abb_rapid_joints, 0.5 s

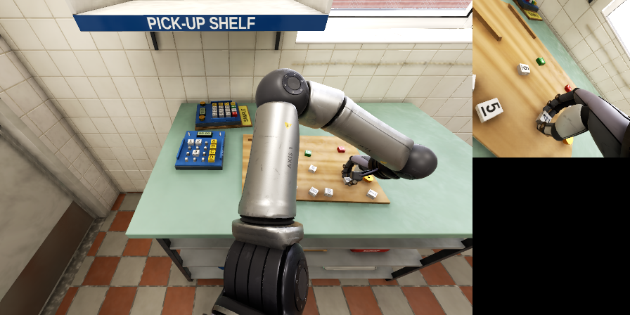R joints 152 50 -132 115 99 -77 -115, -95 -534 26, 0 0 -100, 32 -95 0, 16, tips 13 25 105, 20 54 106, 5 54 105, -8 34 54. Torso joints 588. Base. Head -67 45. Camera 81 -78 464, 28 -65 -70, -92 -39 0
MoveAbsJ [152.1,50.4,-131.6,115.0,99.1,-77.5,-114.6], vmax, fine, tool0;
g_MoveTo 16.3;
Set_thumb [12.7,24.9,104.7];
Set_index [20.1,53.8,105.6];
Set_middle [4.9,53.8,105.1];
Set_ring [-8.0,33.7,54.2];
Set_torso [588.2];
Set_base [0.0,0.0,0.0];
Set_head [-66.9,44.6];

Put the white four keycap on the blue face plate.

MoveAbsJ [138.6,38.6,-126.2,120.2,96.3,-74.0,-96.2], vmax, fine, tool0;
g_MoveTo 0.6;
Set_thumb [13.7,37.3,101.5];
Set_index [19.1,47.4,103.6];
Set_middle [4.5,48.2,102.8];
Set_ring [-8.0,33.7,50.6];
Set_torso [587.3];
